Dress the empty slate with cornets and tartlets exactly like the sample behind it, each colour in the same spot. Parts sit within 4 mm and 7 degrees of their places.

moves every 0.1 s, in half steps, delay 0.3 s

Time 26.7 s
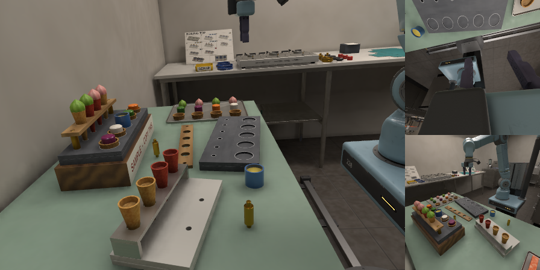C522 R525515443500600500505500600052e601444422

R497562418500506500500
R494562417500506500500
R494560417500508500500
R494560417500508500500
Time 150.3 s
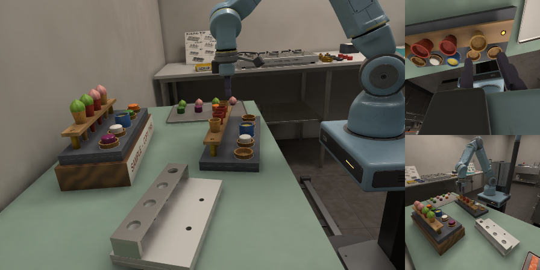C522 R513552458500600499513501599041e577453469

R485530600500494500500
R483534599
R484536596500496502500
R487538590
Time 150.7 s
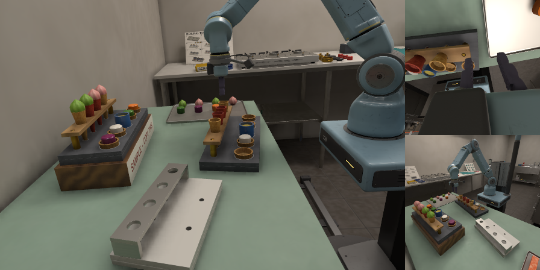C522 R509558483500600500508500600041e574459483

R490540577500498500500
R489536558500498500500
R492528537
R497518521
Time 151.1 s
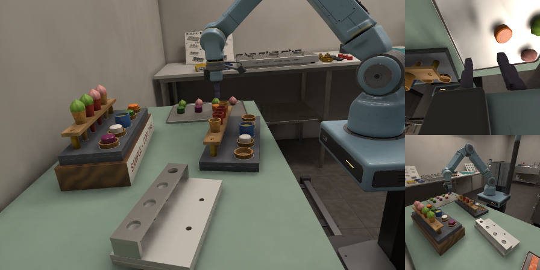C522 R507565501500600500506500600041e571465492

R500510510
hold
hold
hold
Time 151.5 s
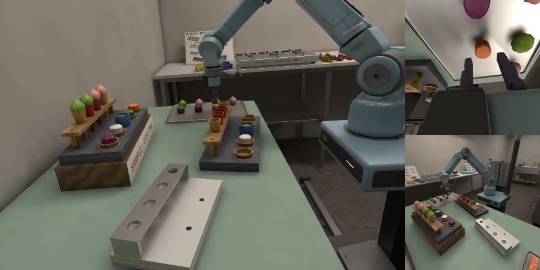C522 R505571511500600499505501600041e568471497

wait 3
R500506498
R500514498e496508507
R500522498e494512510
R500524500e492512508
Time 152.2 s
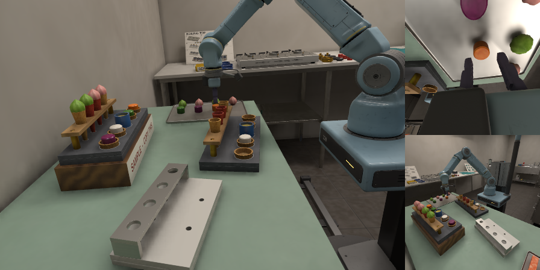C522 R505572511500600500505500600041e568471498

R499518502e493510506
R501512504
hold
R500502500
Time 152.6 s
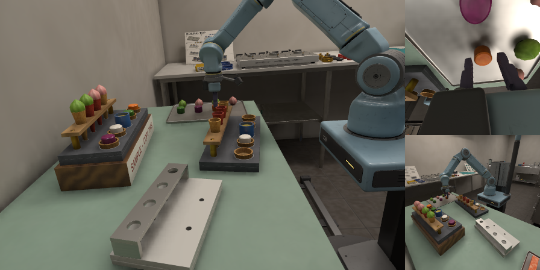C522 R505576511500600500505500600041e567473499

hold
hold
R500500500500500500487
hold
hold
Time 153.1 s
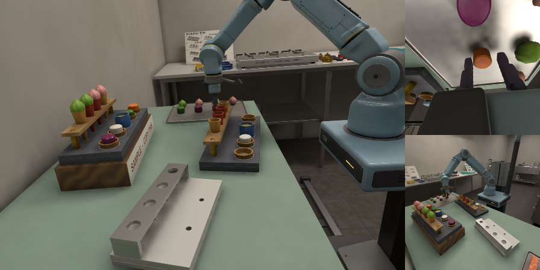C522 R505577511500600500505500600041e566474500

hold
hold
R500498500500500500497
hold
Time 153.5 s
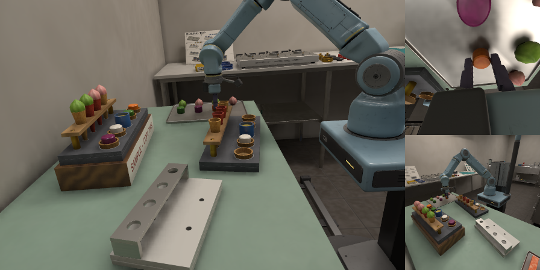C522 R505577511500600500505500600030e566474500

R500500500
hold
R500498500
R501490498
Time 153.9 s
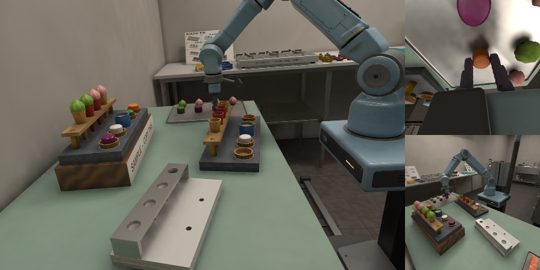C522 R505577511500600500505500600030e566474500

R504478491
R517470469500502500500
R529466443500504500500
R541466422500508500500
R546470411500510500500
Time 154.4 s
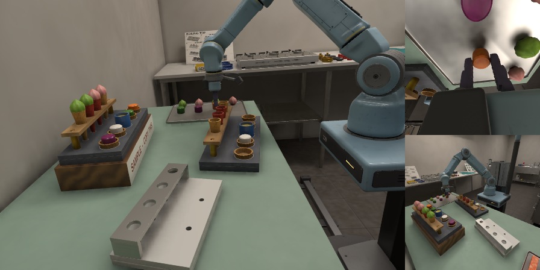C522 R507573508500600500505500600030e568470497

R548476408500510500500
R549480406500512498500
R551486405500512498500
R546494411500510500500
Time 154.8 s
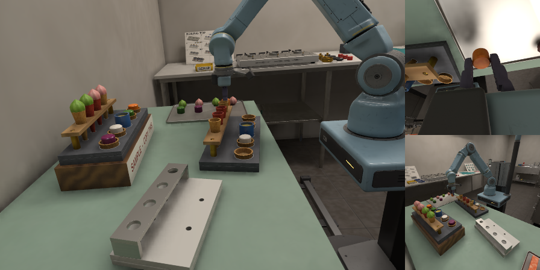C522 R515567492500600500511500599030e573462488

R541502422500508500500e515480461
R533508434e507488471
R523510457500502498500e500496482
R512510474
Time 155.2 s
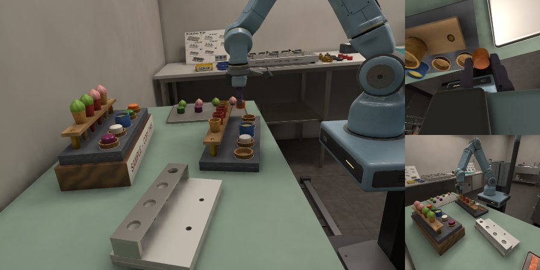C522 R526565470500600500520500598030e580453473

R505508488
R501502498
hold
hold
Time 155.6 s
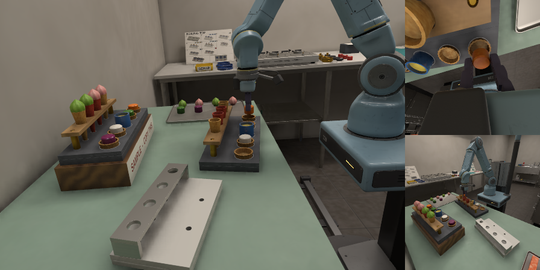C522 R529567463500600500521500598030e579452470

hold
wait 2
R498506500
R496512499
R498518499
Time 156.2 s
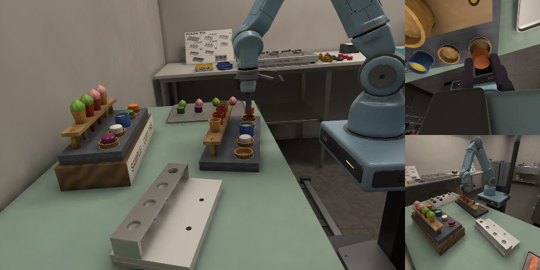C522 R529567463500600500521500598030e579452470

R500520500
R500518500
R500514500
R500510500
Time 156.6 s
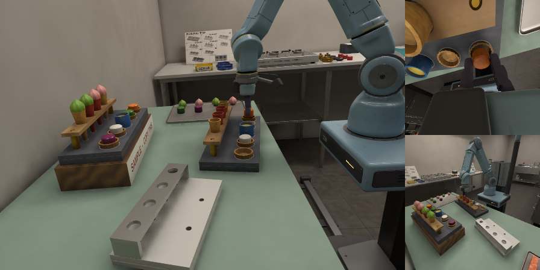C522 R529571463500600500521500598030e576454471

hold
R500500500
hold
R500500500500500500511
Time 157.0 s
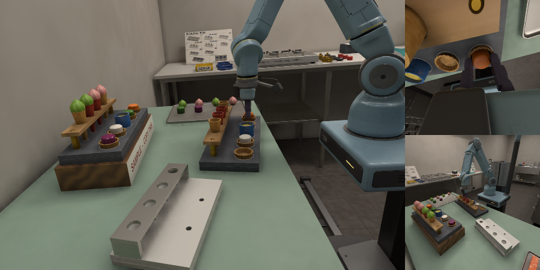C522 R529573463500600500521500598030e575455471

hold
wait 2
R500498500
R500488498
R498474499
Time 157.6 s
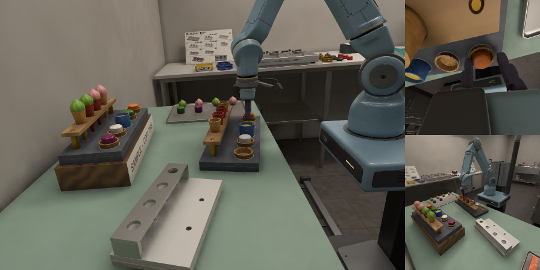C522 R529573463500600500521500598041e575455471

R490458509
R479448524500498500500
R463454544500496500500
R449468560500494500500
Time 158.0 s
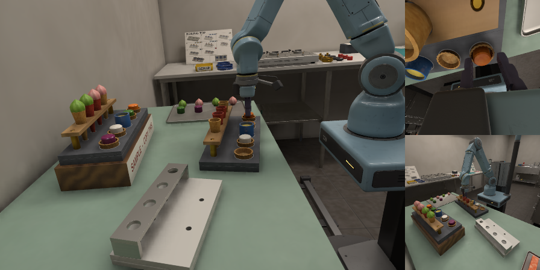C522 R528569463500600500521500598041e578453471

R439486570500492500500
R436500575500492500500
R437512573500492500500
R436520575500492500500e458546556
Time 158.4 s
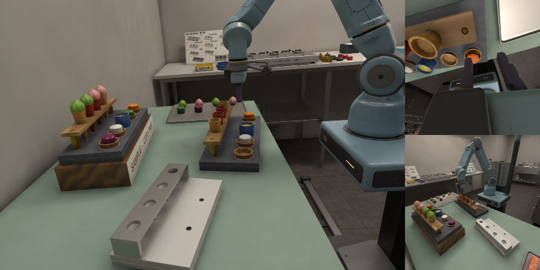C522 R521560472500600500518500598041e580453474

R435524573500492502500
R437526573500492502500
R440528568500492500500
R444528565500494500500
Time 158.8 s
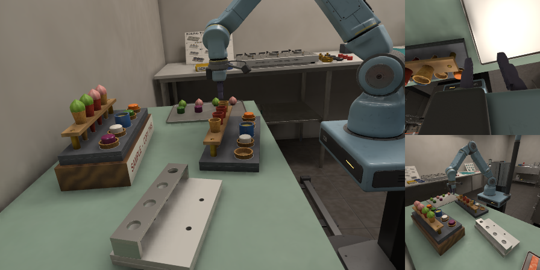C522 R506563491501600500511500599041e569464487

R452526555500496502500
R461522544500496502500
R473516531
R484508518
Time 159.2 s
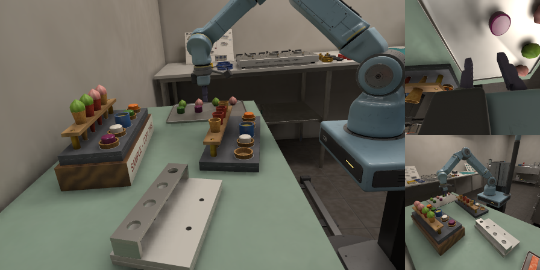C522 R493569506501600500506500600041e560476496

hold
R499502502
hold
hold
